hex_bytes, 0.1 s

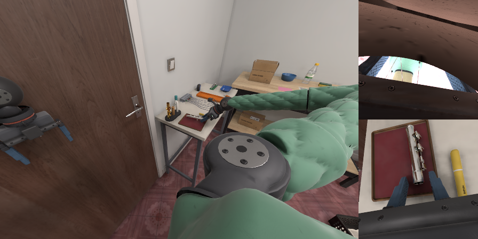R 176 526 706, -59 76 27, 42 0 91, 42. L -457 335 276, 0 100 0, 56 0 83, 110. Camera 555, 0 60 80, 100 0 0

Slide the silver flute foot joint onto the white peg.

8008018088008008009E88007FF8008008007FF000
